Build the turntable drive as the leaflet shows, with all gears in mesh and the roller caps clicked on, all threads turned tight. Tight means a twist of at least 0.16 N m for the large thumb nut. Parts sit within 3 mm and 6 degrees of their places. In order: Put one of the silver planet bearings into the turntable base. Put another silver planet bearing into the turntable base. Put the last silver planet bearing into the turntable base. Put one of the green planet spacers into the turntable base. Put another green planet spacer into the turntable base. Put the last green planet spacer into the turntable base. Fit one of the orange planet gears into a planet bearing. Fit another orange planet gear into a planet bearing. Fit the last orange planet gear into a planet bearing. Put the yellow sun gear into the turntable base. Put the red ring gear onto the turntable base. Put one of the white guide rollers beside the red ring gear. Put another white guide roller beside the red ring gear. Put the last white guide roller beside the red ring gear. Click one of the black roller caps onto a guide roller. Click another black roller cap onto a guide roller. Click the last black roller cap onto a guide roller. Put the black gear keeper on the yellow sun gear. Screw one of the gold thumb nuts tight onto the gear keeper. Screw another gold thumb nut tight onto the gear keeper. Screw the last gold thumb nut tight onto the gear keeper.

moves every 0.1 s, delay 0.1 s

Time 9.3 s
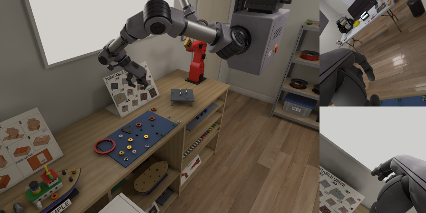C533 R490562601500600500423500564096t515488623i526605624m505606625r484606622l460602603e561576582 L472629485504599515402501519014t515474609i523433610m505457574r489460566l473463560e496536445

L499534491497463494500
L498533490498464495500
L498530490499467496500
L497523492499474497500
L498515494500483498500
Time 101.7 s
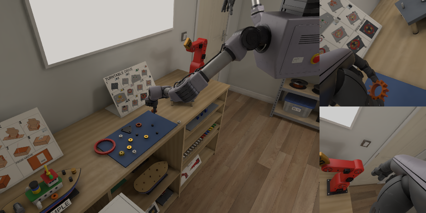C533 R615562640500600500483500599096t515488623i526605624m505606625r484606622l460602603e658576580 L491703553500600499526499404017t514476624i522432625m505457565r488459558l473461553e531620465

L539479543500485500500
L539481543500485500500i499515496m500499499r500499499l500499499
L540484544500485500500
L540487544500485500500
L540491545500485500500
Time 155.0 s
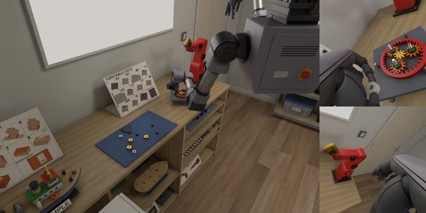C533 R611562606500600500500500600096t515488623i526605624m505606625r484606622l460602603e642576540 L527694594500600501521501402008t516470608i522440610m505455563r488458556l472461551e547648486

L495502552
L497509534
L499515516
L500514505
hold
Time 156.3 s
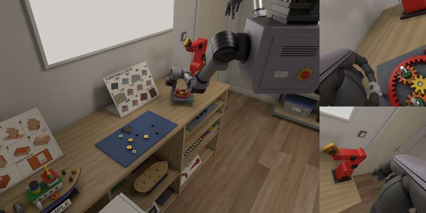C533 R611562606500600500500500600096t515488623i526605624m505606625r484606622l460602603e642576540 L525699614499600503522503403008t516470608i522440610m505455563r488458556l472461551e551636512

L500505500
L500506500
L500506500
L500505500
L500505500
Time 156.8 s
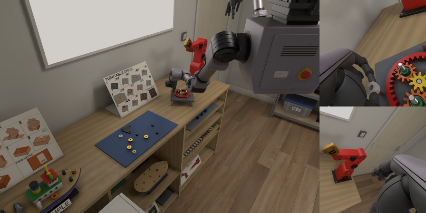C533 R611562606500600500500500600096t515488623i526605624m505606625r484606622l460602603e642576540 L525701614499600503522503403008t516470608i522440610m505455563r488458556l472461551e551635513

L500504500
L500503500
L500503499
L500503500
L500504500
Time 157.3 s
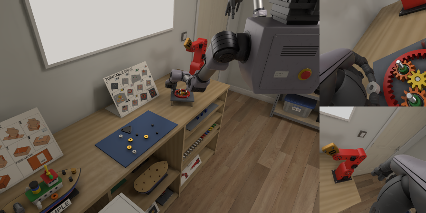C533 R611562606500600500500500600096t515488623i526605624m505606625r484606622l460602603e642576540 L525703614499600503522503403008t516470608i522440610m505455563r488458556l472461551e551635513

L500504500
L500505500
L500505500
L500505500
L500506500
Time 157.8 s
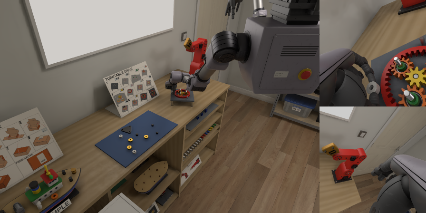C533 R611562606500600500500500600096t515488623i526605624m505606625r484606622l460602603e642576540 L525706614499600503522503403008t516470608i522440610m505455563r488458556l472461551e552634515

L500506500
L500504500
L500503500
L500502500
hold
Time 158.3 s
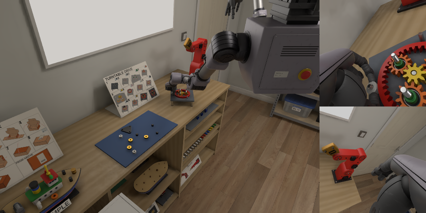C533 R611562606500600500500500600096t515488623i526605624m505606625r484606622l460602603e642576540 L525708614499600503522503403008t516470608i522440610m505455563r488458556l472461551e552633516

hold
Lt500497499i500504498
Lt500501500i500501500
Li500499500
hold
Lt500501500i500498500
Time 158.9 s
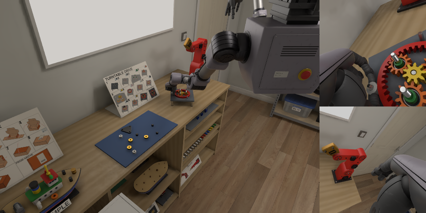C533 R611562606500600500500500600096t515488623i526605624m505606625r484606622l460602603e642576540 L525709614499600503522503403010t515472608i522439610m505455563r488458556l472461551e552633516

hold
Lt500504500i500496500
Li500495500m500501502r500501502l500501502
Lt500501500m500501506r500501505l500501505
Lm500502507r500502506
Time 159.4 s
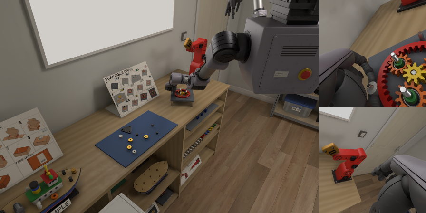C533 R611562606500600500500500600096t515488623i526605624m505606625r484606622l460602603e642576540 L525709614499600503522503403015t515475608i523435610m505455563r488458556l473461552e552633516

L500496500m500501507r500501506l500501505
L500488500m500500505r500501505l500501504
L499481500m500499504
L500475500r500500502
L498474496500498499500t500501500i500499500
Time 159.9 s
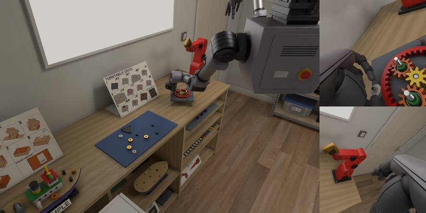C533 R611562606500600500500500600096t515488623i526605624m505606625r484606622l460602603e642576540 L525704614499600503522503403015t515475608i523433610m505457573r489460565l473463559e551635514

L495477489500496499500
L490485475500492499500
L484493460500487499500
L478500447499483500500
L477502443499481499500
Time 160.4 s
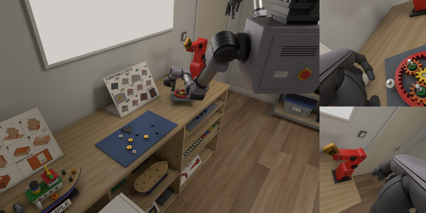C533 R611562606500600500500500600096t515488623i526605624m505606625r484606622l460602603e642576540 L520694603500600504534504406016t515475608i523432610m505456574r489460566l473463559e548643500

L476503441500481499500
L475506439499480499500
L475508440499480499500
L475509440499480500500
L475510439499480500500
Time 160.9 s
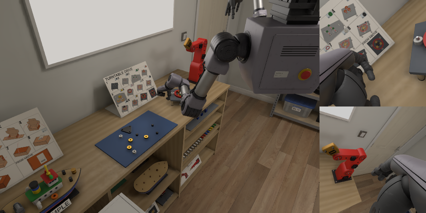C533 R611562606500600500500500600096t515488623i526605624m505606625r484606622l460602603e642576540 L508696572500600503565502424017t515475608i523432610m505456574r489460566l473463559e538649471

L475510441499480499500
L474511440499480499500
L475510441499481500500
L476510441499481500500
L475510440499480500500
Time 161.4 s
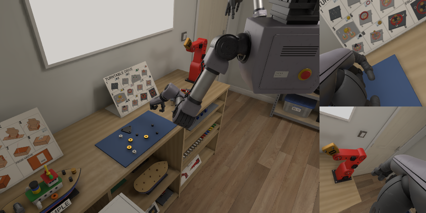C533 R611562606500600500500500600096t515488623i526605624m505606625r484606622l460602603e642576540 L494701540500600502588501452017t515475608i523432610m505456574r489460566l473463559e525643446

L476510441499481499500
L476510441499481499500
L476510443499481500500
L475510441499480500500
L475510440499480500500
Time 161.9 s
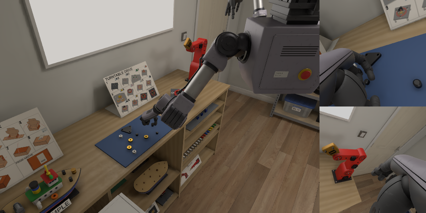C533 R611562606500600500500500600096t515488623i526605624m505606625r484606622l460602603e642576540 L481706508500600501599500487017t515475608i523432610m505456574r489460566l473463559e512628428

L476509442500481500500
L477509442500481500500
L476509443499481500500
L480508452499483499500
L485506464499488500500
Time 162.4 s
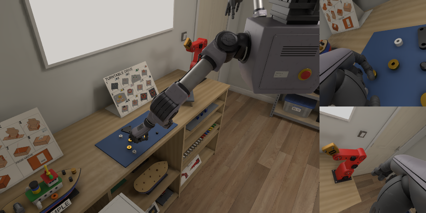C533 R611562606500600500500500600096t515488623i526605624m505606625r484606622l460602603e642576540 L468711477500600501597500522017t515475608i523432610m505456574r489460566l473463559e502611419

L491503479499493500500
L497501491
hold
hold
L499507501
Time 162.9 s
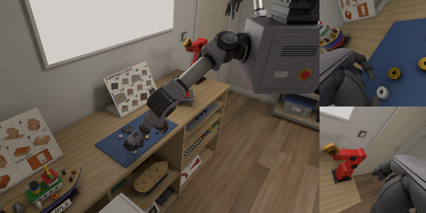C533 R611562606500600500500500600096t515488623i526605624m505606625r484606622l460602603e642576540 L463713466500600500594500534017t515475608i523432610m505456574r489460566l473463559e500607418

L498513501
L499516500
L499515500i500501499
L500512500t500499500
L501508500t500498500i500502500
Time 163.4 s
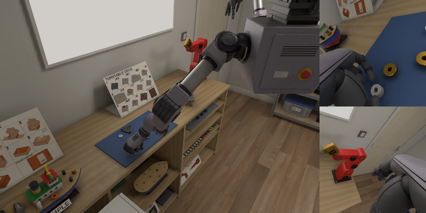C533 R611562606500600500500500600096t515488623i526605624m505606625r484606622l460602603e642576540 L463719466500600500594500534016t515475608i523432610m505456574r489460566l473463559e506615418

L500505500t500495500i500505500
L500503500
Li500505500
Li500505500
Lt500501500i500502500
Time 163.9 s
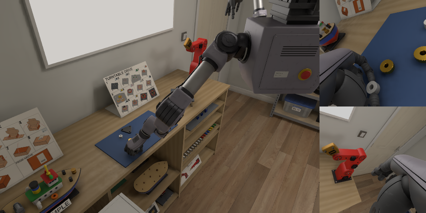C533 R611562606500600500500500600096t515488623i526605624m505606625r484606622l460602603e642576540 L463722466500600500594500534009t515471608i522437609m505456574r489460566l473463559e508618419

Lt500500499i500501499
Lt501497498i500503498m500500497r500500498l500499498
Lt501494497i500505497r500500497l500500497
L500499500m500500497
L499490500t501493499i500506498m500500497r500500497l500500498
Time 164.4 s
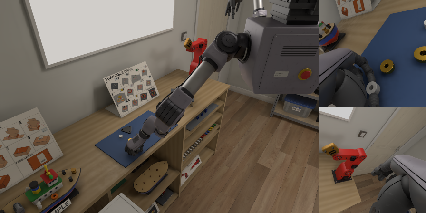C533 R611562606500600500500500600096t515488623i526605624m505606625r484606622l460602603e642576540 L463722466500600500594500534008t515471607i522440609m505456572r489460564l473462557e508618419

L499480500t501494499m500500497r500500497l500500498
L499475500m500500497l500500498
L501478500m500500497r500500497l500500498
L501487500t501494498m500500497l500499498
hold
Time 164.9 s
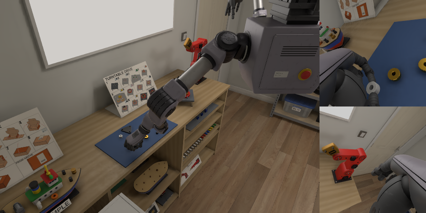C533 R611562606500600500500500600096t515488623i526605624m505606625r484606622l460602603e642576540 L463712466500600500594500534007t515470608i522440609m505456567r489460560l473463554e499606419

L500500500m500500497r500499498l500499498
hold
B501499500
Lm500499499r500499499l500499499 B508494500
B519484500
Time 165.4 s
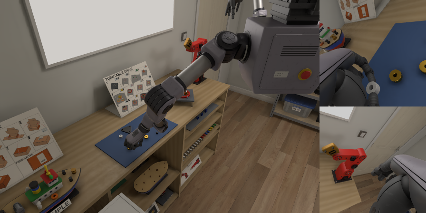C533 R611562606500600500500500600096t515488623i526605624m505606625r484606622l460602603e642576540 L463711466500600500594500534007t515470608i522440609m505456564r488459557l473461552e498604419

B531474500
Li500506497r500499499l500499500 B538468500
B540467500
B535471500
B525479500
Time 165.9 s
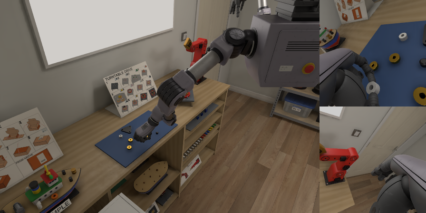C533 R624562622500600500500500600096t515488623i526605624m505606625r484606622l460602603e655576556 L476711483500600500594500534007t515470608i522440609m505455563r488457556l472460551e511604435

B513490500
hold
hold
hold
hold
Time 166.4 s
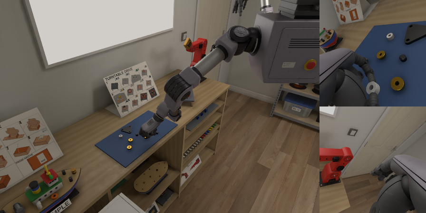C533 R629562629500600500500500600096t515488623i526605624m505606625r484606622l460602603e661576563 L481711489500600500594500534007t515470608i522440609m505455563r488457556l472460551e517604442

hold
L506498509
L514496521
L523493535
L529491543500499501500
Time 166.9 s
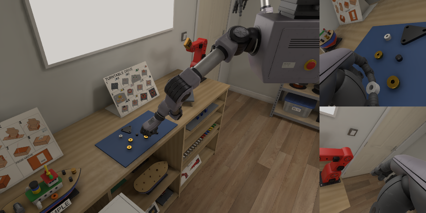C533 R629562629500600500500500600096t515488623i526605624m505606625r484606622l460602603e660576562 L484710493500600500594500534007t515470608i522440609m505455563r488457556l472460551e518606442

L533489551
L535489553
L535489553
L536489553499499500500
L535490552
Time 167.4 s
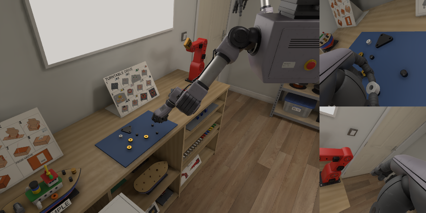C533 R629562629500600500500500600096t515488623i526605624m505606625r484606622l460602603e661576563 L502704519499600500594501535007t515470608i522440609m505455563r488457556l472460551e532629451

L535490553500499501500
L535489552
L536489554
L534489553500500501500
L535490553
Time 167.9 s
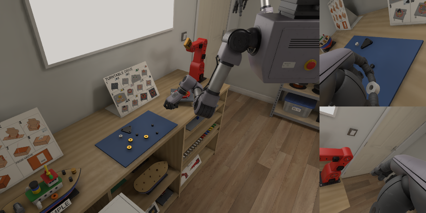C533 R630562629500600500500500600096t515488623i526605624m505606625r484606622l460602603e661576563 L521698547499600499593502536007t515470608i522440609m505455563r488457556l472460551e558650476

L536491554
L535493553500499501500
L535495554
L535498553
L532500548
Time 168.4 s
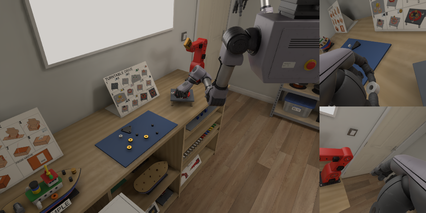C533 R630562629500600500500500600096t515488623i526605624m505606625r484606622l460602603e661576563 L540694576497600499593503537007t515470608i522440609m505455563r488457556l472460551e579651506

L528502541500500500500
L518509527
L509514514
L503511504
hold
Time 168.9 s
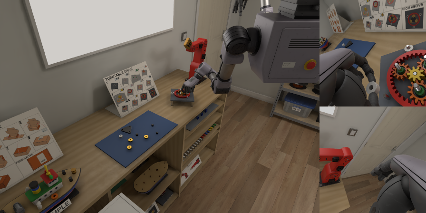C533 R630562629500600500500500600096t515488623i526605624m505606625r484606622l460602603e661576563 L552697594497600498593504537007t515470608i522440609m505455563r488457556l472460551e589644524

hold
Lt502495499i499507497
L500501500
hold
hold
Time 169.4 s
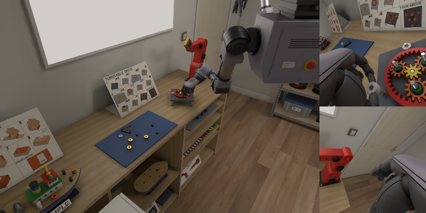C533 R630562629500600500500500600096t515488623i526605624m505606625r484606622l460602603e661576563 L552698594497600498593503537008t515470608i522440609m505455563r488457556l472460551e589643524

L500500501
L499502501
L499504501501500501500
L500505500
L501506500500500500500
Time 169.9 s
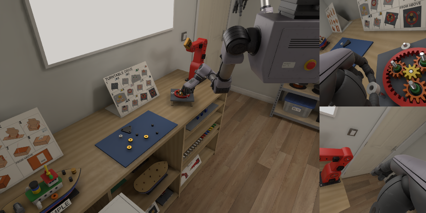C533 R630562629500600500500500600096t515488623i526605624m505606625r484606622l460602603e661576563 L552699595496600499593504537008t515470608i522440609m505455563r488457556l472460551e588643524

L500506500
L499505500
L500506500
L500506500
L500505500
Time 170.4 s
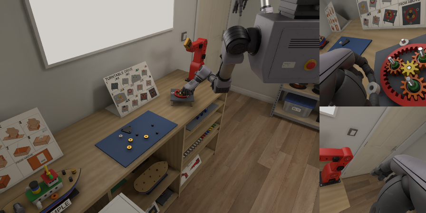C533 R630562629500600500500500600096t515488623i526605624m505606625r484606622l460602603e661576563 L552703595496600499593504537008t515470608i522440609m505455563r488457556l472460551e588643525

L500504500
L500504500
L500505500
L500505500
L500505500
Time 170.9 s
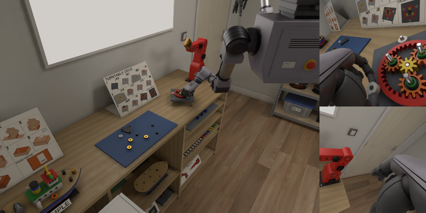C533 R630562629500600500500500600096t515488623i526605624m505606625r484606622l460602603e661576563 L552705595496600499593504537008t515470608i522440610m505455563r488457556l472460551e588643525

L500506500
L500507500
L500499500
hold
hold
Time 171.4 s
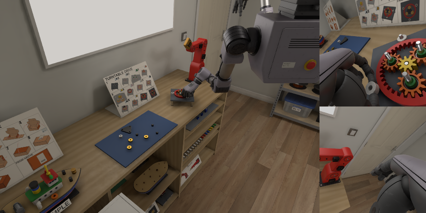C533 R630562629500600500500500600096t515488623i526605624m505606625r484606622l460602603e661576563 L552706595496600499593504537008t515471608i522441609m505455563r488457556l472460551e588643525

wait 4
L500501499
hold
L500502500
L500502500
L500502500
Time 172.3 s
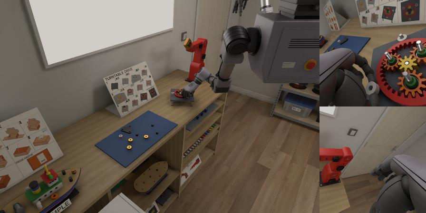C533 R630562629500600500500500600096t515488623i526605624m505606625r484606622l460602603e661576563 L552707595496600499593504537008t515471608i522441609m505455563r488457556l472460551e588643525

L500502500
L500502500
L500502500
L500502500
L500502500
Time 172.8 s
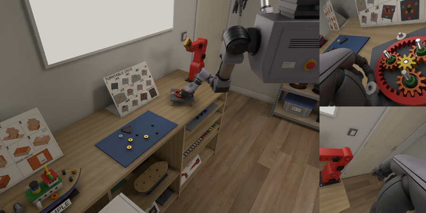C533 R630562629500600500500500600096t515488623i526605624m505606625r484606622l460602603e661576563 L552708595496600499593504537008t515471608i522441609m505455563r488457556l472460551e588643526

hold
L500502500
hold
L500502500t502493498
hold
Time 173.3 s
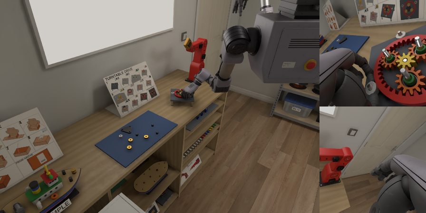C533 R630562629500600500500500600096t515488623i526605624m505606625r484606622l460602603e661576563 L552709595496600499593504537008t515471608i522441609m505455563r488457556l472460551e588642526

L500502500
hold
hold
hold
L500500499
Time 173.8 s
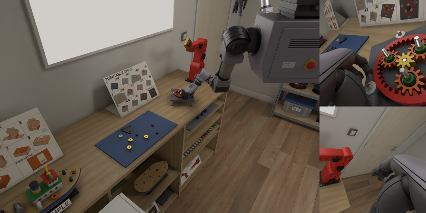C533 R630562629500600500500500600096t515488623i526605624m505606625r484606622l460602603e661576563 L552709595496600499593504537008t515470608i522441609m505455563r488457556l472460551e588642526

L500499500
L500500501
L501499500
hold
hold
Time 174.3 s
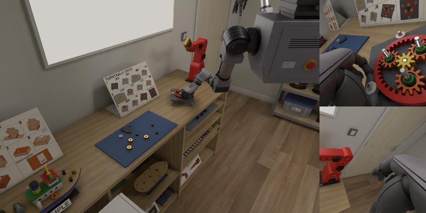C533 R630562629500600500500500600096t515488623i526605624m505606625r484606622l460602603e661576563 L552709595496600499593504537008t515470608i522441609m505455563r488457556l472460551e588642526

L500501500
L500502500
L500502500
L500502500
hold
